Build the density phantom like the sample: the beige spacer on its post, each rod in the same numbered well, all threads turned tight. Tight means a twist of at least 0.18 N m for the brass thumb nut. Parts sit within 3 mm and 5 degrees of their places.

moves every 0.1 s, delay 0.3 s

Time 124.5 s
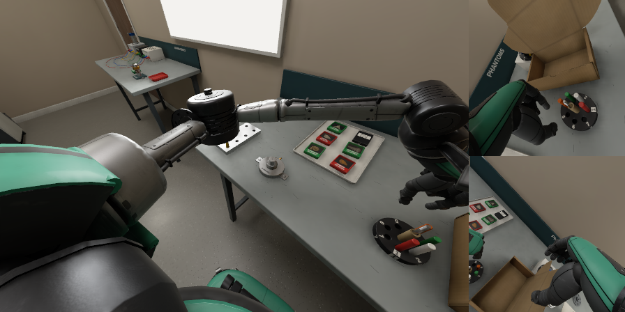C546 R623511257500600500554500584070t515504625i521589626m504589625r488590622l473588609e614522176 L584583292500600500404500528015t515475624i515432625m507457574r490460565l478461559e481545324 E533540

L457501532500496501500e453499509
L458500533500496501500e455498505
L458500533500496501500e454499502
L458500533499496501500e455498499
L458501532499496501500e456498496
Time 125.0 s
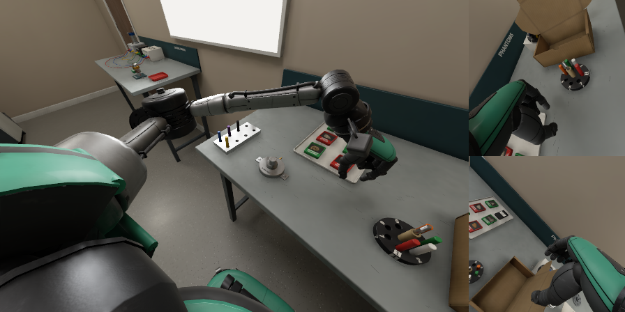C546 R623511257500600500554500584070t515504625i521589626m504589625r488590622l473588609e614522176 L561583310501600501402500520015t515475624i515432625m507457574r490460566l478461559e456546330 E533540

L458500532500496500500e457497493
L458500532500496500500e460495491
L459500533500496501500
L459500533500496501500
L459500532500496500500
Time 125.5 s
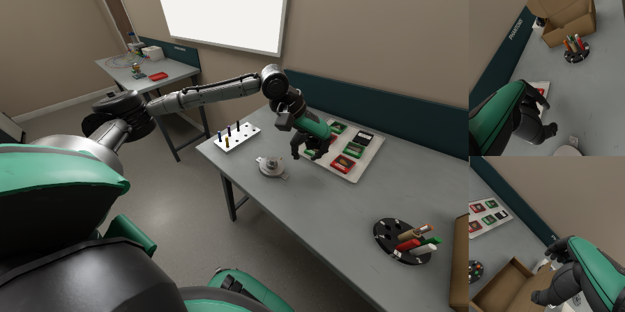C546 R623511257500600500554500584070t515504625i521589626m504589625r488590622l473588609e614522176 L538583328501600500401501512015t515475624i515432625m507457574r490460566l478461559e431545327 E533540

L458499532500496500500
L458499533500495501500
L459500532500495501500
L459500532500496500500
L459500532499496500500
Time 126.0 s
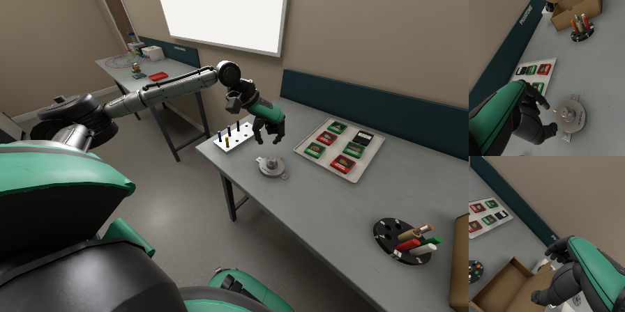C546 R623511257500600500554500584070t515504625i521589626m504589625r488590622l473588609e614522176 L513583347500600501400500503015t515475624i515432625m507457574r490460566l478461559e414542319 E533540

L459499532499496500500
L459500532500496500500
L459501532500496501500
L460504531500496501500
L464509528500495500500
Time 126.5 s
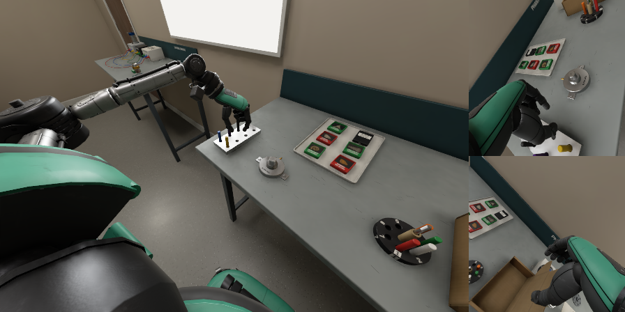C546 R623511257500600500554500584070t515504625i521589626m504589625r488590622l473588609e614522176 L490583365500600500400500495015t515475624i515432625m507457574r490460566l478461559e404540312 E533540

L477515519500496500500
L491518508501497500500
L499513501
hold
hold
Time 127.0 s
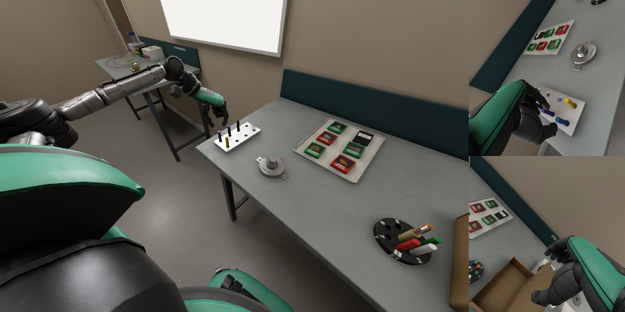C546 R623511257500600500554500584070t515504625i521589626m504589625r488590622l473588609e615522176 L477589375500600500401500489015t515475624i515432625m507457574r490460566l478461559e402540310 E533540

hold
L500506500t500498500
L499512500t500496500i500503500
L499514500t500496500
L500511501i500503500
